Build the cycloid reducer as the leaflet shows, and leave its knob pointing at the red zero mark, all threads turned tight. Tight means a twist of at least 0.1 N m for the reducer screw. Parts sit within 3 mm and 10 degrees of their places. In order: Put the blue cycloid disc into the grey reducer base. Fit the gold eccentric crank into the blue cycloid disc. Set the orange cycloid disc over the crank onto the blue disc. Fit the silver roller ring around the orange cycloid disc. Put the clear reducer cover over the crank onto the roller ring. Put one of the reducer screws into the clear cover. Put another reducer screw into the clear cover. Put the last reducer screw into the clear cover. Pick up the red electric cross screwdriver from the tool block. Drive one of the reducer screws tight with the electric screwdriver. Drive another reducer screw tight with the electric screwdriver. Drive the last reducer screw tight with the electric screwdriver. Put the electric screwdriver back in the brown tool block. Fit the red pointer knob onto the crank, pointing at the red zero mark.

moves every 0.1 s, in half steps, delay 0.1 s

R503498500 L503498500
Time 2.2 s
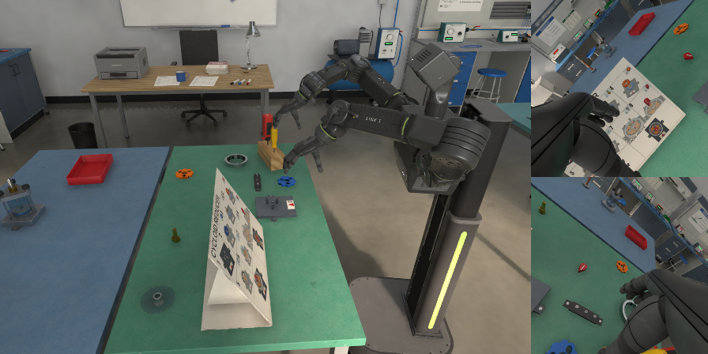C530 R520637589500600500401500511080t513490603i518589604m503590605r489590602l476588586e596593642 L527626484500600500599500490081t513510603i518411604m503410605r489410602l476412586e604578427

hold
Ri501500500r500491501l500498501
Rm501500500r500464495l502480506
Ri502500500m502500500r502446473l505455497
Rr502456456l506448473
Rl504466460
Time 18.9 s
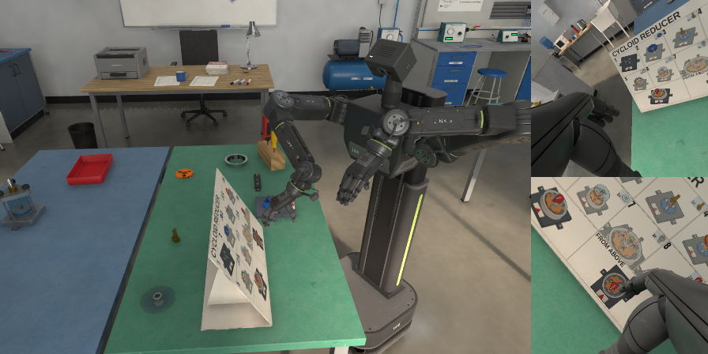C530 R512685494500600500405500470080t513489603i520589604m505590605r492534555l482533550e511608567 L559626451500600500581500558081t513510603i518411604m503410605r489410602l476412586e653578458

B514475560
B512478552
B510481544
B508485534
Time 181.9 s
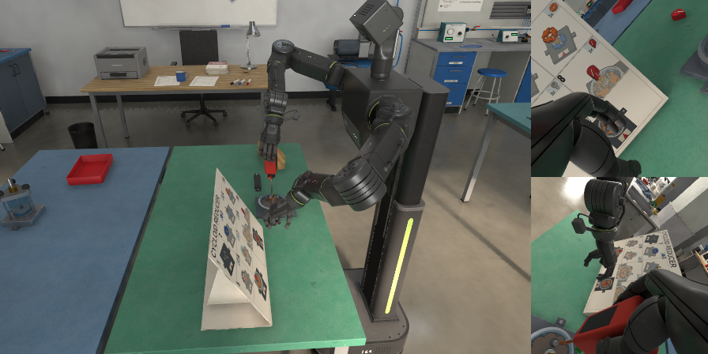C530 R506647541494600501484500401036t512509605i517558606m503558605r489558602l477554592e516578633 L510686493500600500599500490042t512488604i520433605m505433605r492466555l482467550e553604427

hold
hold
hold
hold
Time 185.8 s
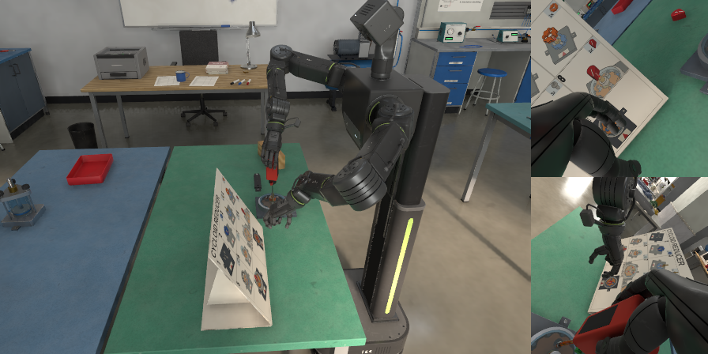C530 R507653540494600500484499401036t513509605i518558606m503558605r489558601l477554592e515581632 L510686493500600500599500490042t512488604i520433605m505433605r492466555l482467550e553604427

hold
hold
hold
R500508503
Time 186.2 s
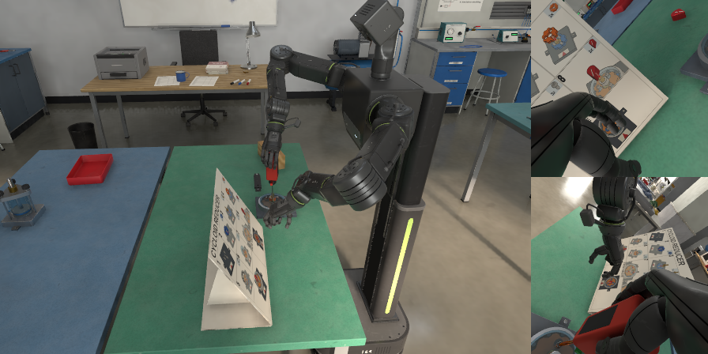C530 R507653540494600500484499401036t510509604i518557606m503558605r489559601l477554592e515582632 L510686493500600500599500490042t512488604i520433605m505433605r492466555l482467550e553604427

R500508503
Rt509537491i499487496r501492497
R498508501t513537491r500492497
Rt516537491e498500494
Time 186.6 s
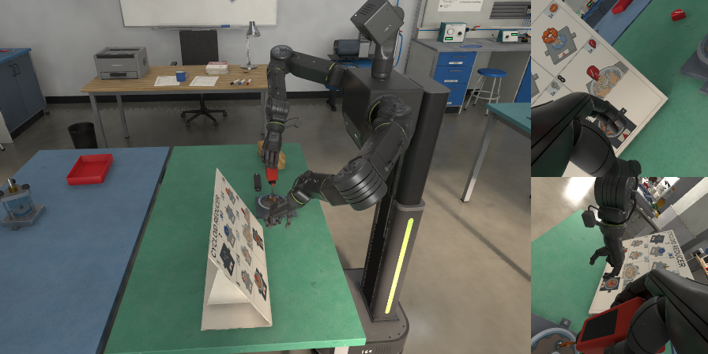C530 R507653540494600499486498401036t503509604i518555605m504559605r491562601l477554592e515582633 L510686493500600500599500490042t512488604i520433605m505433605r492466555l482467550e553604427

R498508501t517537491r499492498
hold
Rt519537490
R500510503
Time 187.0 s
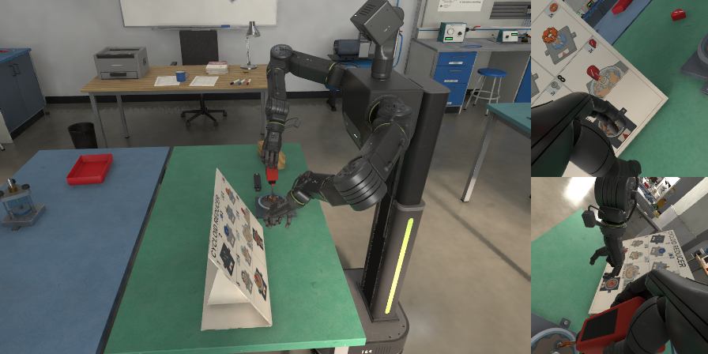C530 R507653540494600500486499401036t504509604i518555605m504559605r490562601l477554592e515581632 L510686493500600500599500490042t512488604i520433605m505433605r492466555l482467550e553604427

Rt520538490
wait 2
R500506503502492499500
R501500504502480499500t520538490
R501498504502470499500
R501494504500464500500
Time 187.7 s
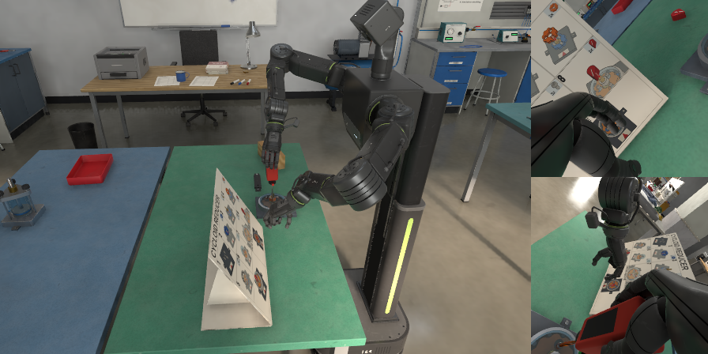C530 R507653540494600500491499400036t508509604i518556605m504559605r490562601l477554592e515580631 L510686493500600500599500490042t512488604i520433605m505433605r492466555l482467550e553604427

R503492503500462500500t516537489i498485495
R503490503498462501500
R503490503498466501500t511535489i499482494r500493498
R504490502498472501500t508534490r500494498e498518504
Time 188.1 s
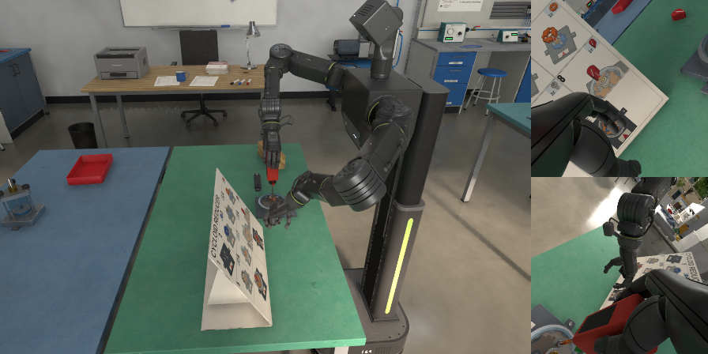C530 R507653540494600499513500401036t516510605i517559606m504559605r489559600l477554592e515581631 L510686493500600500599500490042t512488604i520433605m505433605r492466555l482467550e553604427

R504492502500476500500t505534491m500490496e497514500
R505492503500478500500t502533491i499480494r500495499e496516495
R504492502500478500500t499533491e496520498
R504492502500478500500e495520494
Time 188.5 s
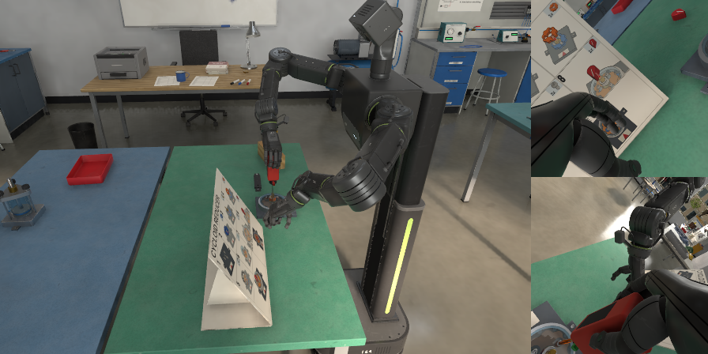C530 R507653541494600498529500404035t522511605i518560606m503558605r489556600l477554592e514584632 L510686493500600500599500490042t512488604i520433605m505433605r492466555l482467550e554604427

R504494502500484500500t495532491i500479493r501496499e496514495
hold
Rt493533491
hold
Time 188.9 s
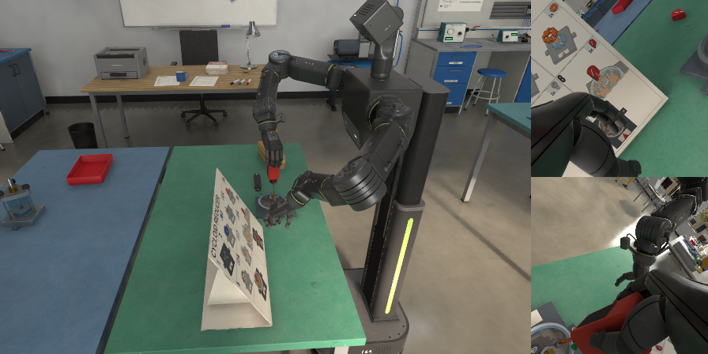C530 R507652541495600497538500408035t521511605i518559606m503557605r490555600l477554592e514586631 L510686493500600500599500490042t512488604i520433605m505433605r492466555l482467550e553604427

Rt493533491
hold
R503486503t494534491
R503466503
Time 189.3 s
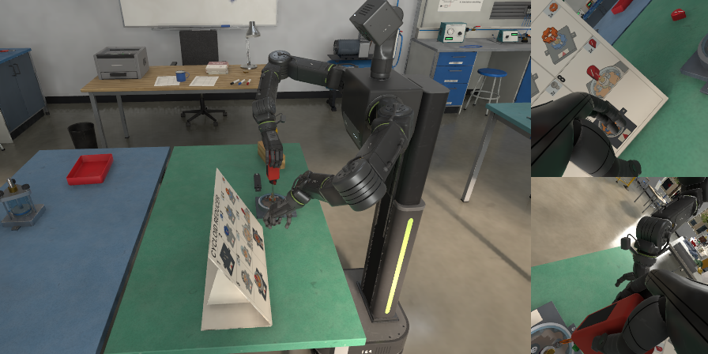C530 R507652541495600497538500408035t518510605i518559606m503558605r490556600l477554592e514586631 L510686493500600500599500490042t512488604i520433605m505433605r492466555l482467550e553604427

R498448510500502500500
R491442521500508500500t496535490i499481494e517470522
R478444545500518500500e529472543
R469450574500530500500e545476564
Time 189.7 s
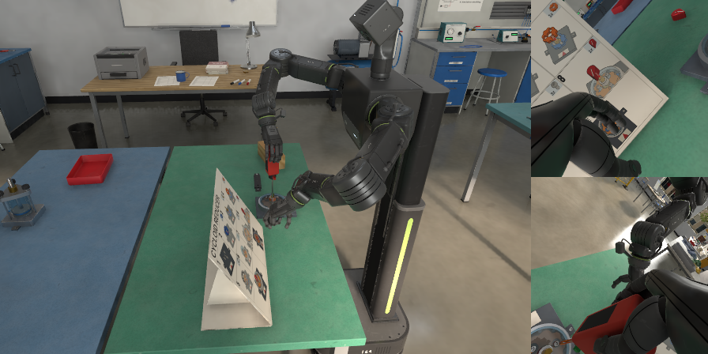C530 R506646542495600497537500407036t515510605i518558606m503558605r490557600l477554592e515584633 L510686493500600500599500490042t512488604i520433605m505433605r492466555l482467550e553604427

R463456601500540497500e562484587
R464462618500544497500e575490596
R469468630500546497500e585498596
R475474633502548499500t497535490i499482494m501491497e593504592
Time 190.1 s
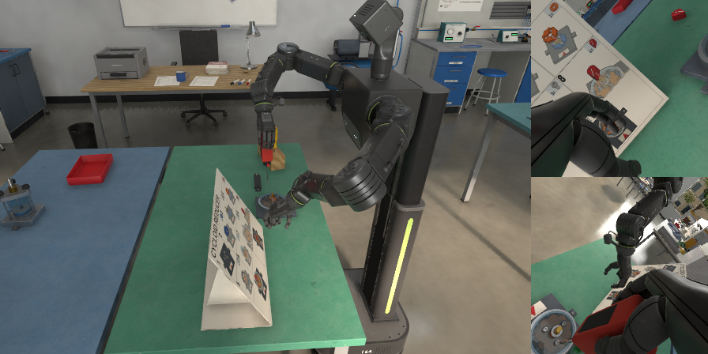C530 R501639555495600498519499402036t514510605i518558606m503558605r490557600l477554592e524580646 L510686493500600500599500490042t512488604i520433605m505433605r492466555l482467550e553604427

R479478635502550499500e599514587
R480482636502550499500e602518578
R483484636502550499500
R484486638502548499500
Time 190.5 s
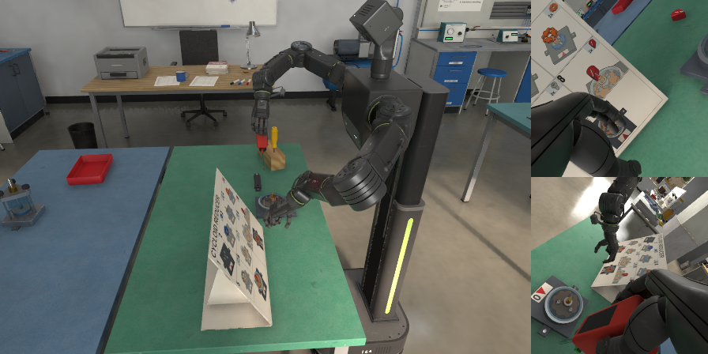C530 R496635579496600499489499401036t513510605i518558606m504558605r490558601l477554592e544583664 L510686493500600500599500490042t512488604i520433605m505433605r492466555l482467550e554605427

R488488640502550499500
R491492640500550497500
R494494640500550497500
R497496640500550497500
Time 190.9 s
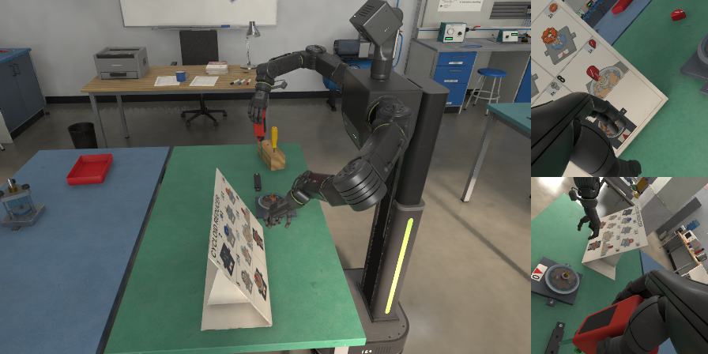C530 R494633601497600500462499407036t512509605i518558606m504558605r490558601l477554592e561590672 L510686493500600500599500490042t512488604i520433605m505433605r492466555l482467550e554605427

R497498640503548497500
R500500640503548497500
R501502639502550499500
R506504638500550497500
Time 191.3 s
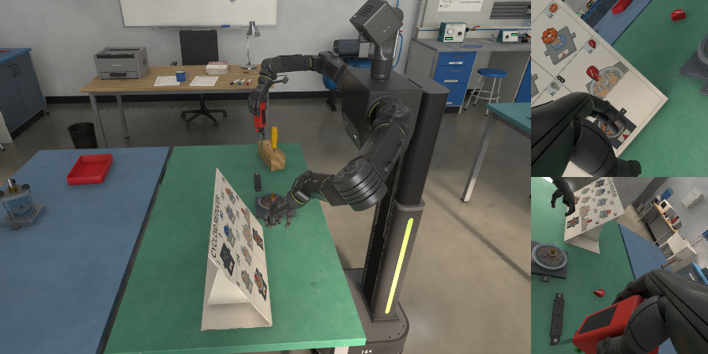C530 R493633624498600500439499421036t512509605i518558606m504559605r490558601l477554592e574597675 L510686493500600500599500490042t512488604i520433605m505433605r492466555l482467550e554605427

R511506638500550497500
R514510639502548499500e560532499
R520514633502548499500e557536496
R525520624502546499500
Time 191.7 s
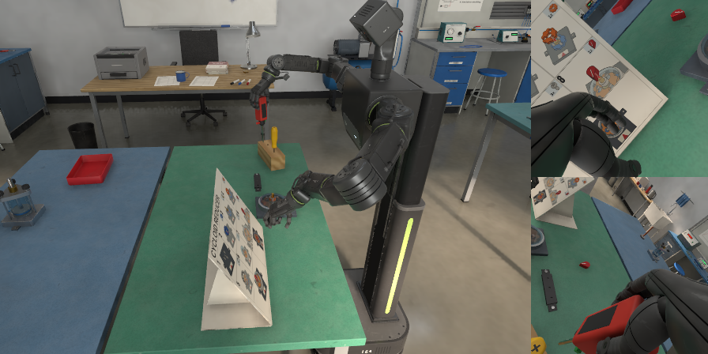C530 R494635646499600500420499440036t512509605i518558606m504559605r490558601l477554592e585602675 L510686493500600500599500490042t512488604i520433605m505433605r492466555l482467550e553604427

R528524603502540499500
R527528577502530499500
R520522551502520499500
R514514525
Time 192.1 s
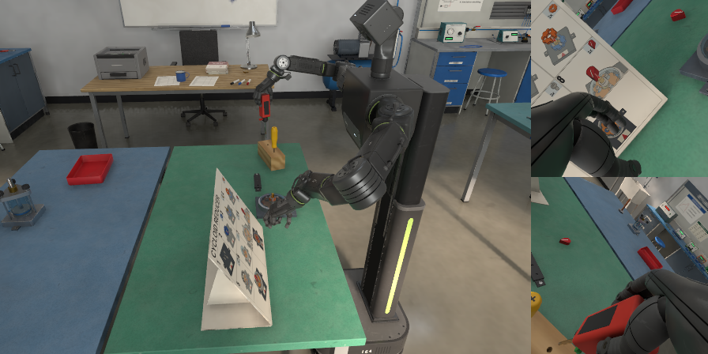C530 R498639662500600499409500458036t512509605i518558606m504559605r490559601l477554592e592606674 L510686493500600500599500490042t512488604i520433605m505433605r492466555l482467550e553604427

hold
hold
Rt501535491i499483495
hold
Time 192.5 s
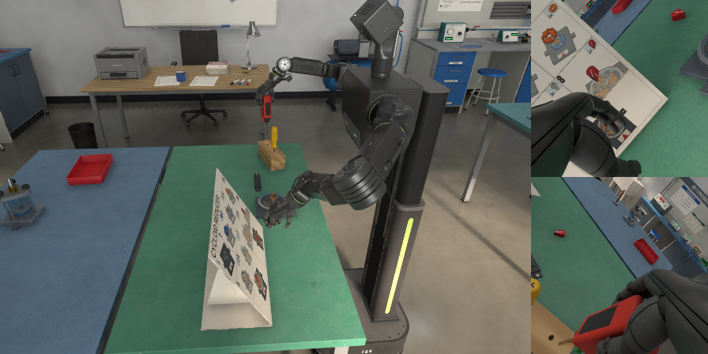C530 R498641664500600500408500461036t512509605i518558606m504559605r490559601l477554592e593606674 L510686493500600500599500490042t512488604i520433605m505433605r492466555l482467550e553604427

hold
hold
R502494496
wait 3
R507500486503500503500
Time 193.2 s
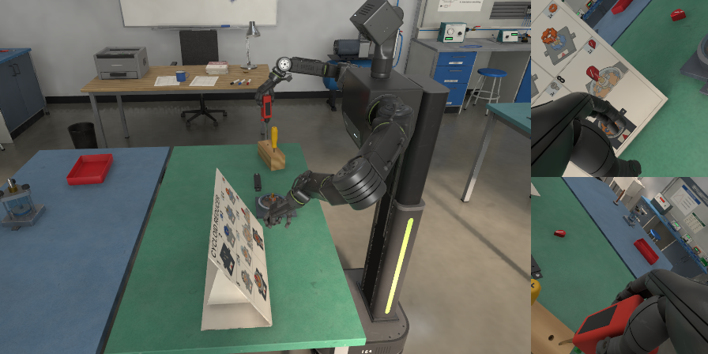C530 R498641664500600500408500461036t512509605i518558606m504558605r490558601l477554592e592606674 L510686493500600500599500490042t512488604i520433605m505433605r492466555l482467550e553604427

R510504475507500505500
R512508465508500506500
R513510463508500506500
R513510463508500506500
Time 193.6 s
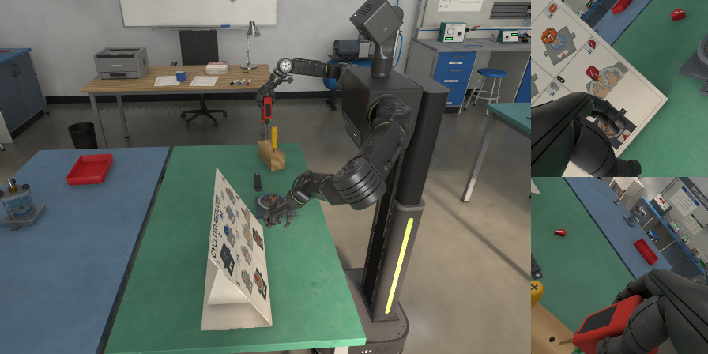C530 R499642661498600503408499461036t513509605i518558606m504558605r490558601l477554592e595607673 L510686493500600500599500490042t512488604i520433605m505433605r492466555l482467550e553604427

R512510465508500506500
R510510475
R507510486
R505510493
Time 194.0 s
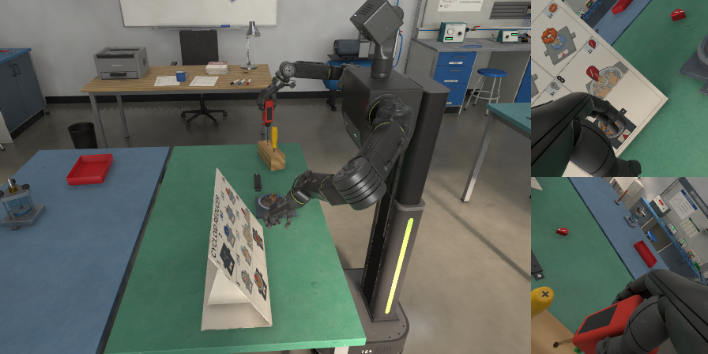C530 R501644656495600507408498461036t513509605i518558606m504558605r490558601l477554592e597607673 L510686493500600500599500490042t512488604i520433605m505433605r492466555l482467550e553604427

R503510497
R503510497
R503510497
Re497506500
